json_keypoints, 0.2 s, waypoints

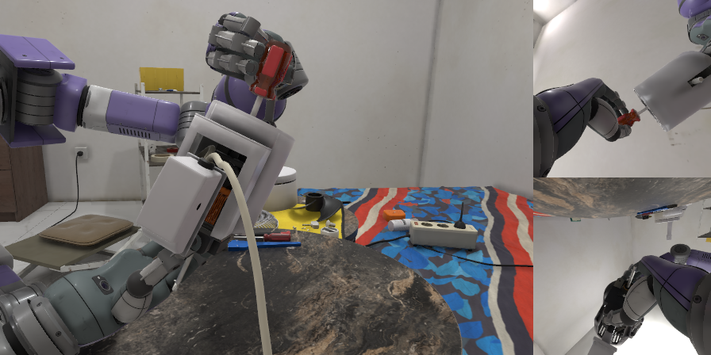R 702 108 240, 55 46 69, -41 88 -26, 75, tips 23 4 124, 21 95 125, 5 94 125, -12 93 122. L 730 170 396, 87 -48 -12, 42 85 -33, 19, tips 14 -29 124, 23 -63 125, 7 -64 124, -10 -43 55. Camera 960 -124 375, -60 77 -23, 79 62 2
{"right": {"points": [635.3, 52.6, 156.4, 721.0, 66.3, 252.1, 682.2, 149.9, 227.2], "thumb": [23.3, 4.4, 124.3], "index": [21.3, 95.2, 125.5], "middle": [4.5, 94.4, 125.0], "ring": [-12.4, 93.3, 121.7]}, "left": {"points": [625.3, 227.6, 410.3, 737.9, 186.8, 389.4, 721.5, 153.7, 402.3], "thumb": [14.4, -29.3, 123.8], "index": [23.2, -63.2, 125.2], "middle": [6.6, -63.5, 124.5], "ring": [-10.1, -43.1, 55.3]}}

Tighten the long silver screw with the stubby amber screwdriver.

{"right": {"points": [635.8, 53.4, 159.1, 718.1, 73.3, 253.3, 685.4, 144.0, 232.3], "thumb": [21.2, 63.4, 106.3], "index": [20.6, 56.7, 122.4], "middle": [3.9, 74.4, 123.0], "ring": [-11.9, 84.1, 121.9]}, "left": {"points": [639.2, 249.7, 398.3, 737.5, 180.1, 391.5, 722.7, 162.7, 399.3], "thumb": [20.1, -45.3, 119.8], "index": [22.4, -54.5, 122.3], "middle": [6.0, -58.3, 122.7], "ring": [-10.1, -43.1, 55.2]}}
